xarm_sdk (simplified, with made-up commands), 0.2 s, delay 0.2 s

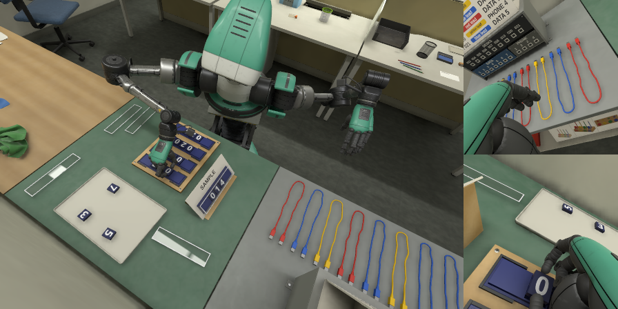R 528 -157 29, 14 19 -97, 96 -26 9, 17, tips 17 24 107, 18 68 108, 7 45 63, -10 42 56, -22 42 51. L 301 459 215, 0 0 -100, -100 0 0, 96, tips 15 12 123, 21 -106 124, 4 -106 125, -13 -107 122, -28 -104 102. Base. Camera 941 137 821, -59 -8 -81, -25 96 9
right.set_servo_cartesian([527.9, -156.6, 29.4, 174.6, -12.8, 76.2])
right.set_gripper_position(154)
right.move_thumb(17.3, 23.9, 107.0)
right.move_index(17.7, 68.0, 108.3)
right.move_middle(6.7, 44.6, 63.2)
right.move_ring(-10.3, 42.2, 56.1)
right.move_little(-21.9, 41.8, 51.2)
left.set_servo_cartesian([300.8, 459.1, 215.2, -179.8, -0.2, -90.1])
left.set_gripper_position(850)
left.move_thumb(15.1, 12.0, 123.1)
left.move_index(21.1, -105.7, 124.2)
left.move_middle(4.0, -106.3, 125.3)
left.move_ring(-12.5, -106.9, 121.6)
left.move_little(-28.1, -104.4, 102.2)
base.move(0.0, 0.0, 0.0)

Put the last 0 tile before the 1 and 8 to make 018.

right.set_servo_cartesian([524.6, -158.0, 22.7, 175.5, -14.2, 76.3])
right.set_gripper_position(20)
right.move_thumb(17.3, 31.8, 103.8)
right.move_index(18.6, 59.5, 104.7)
right.move_middle(6.6, 44.8, 63.7)
right.move_ring(-10.1, 42.1, 56.1)
right.move_little(-21.4, 41.4, 52.0)
left.set_servo_cartesian([300.7, 458.8, 215.4, -179.8, -0.2, -90.1])
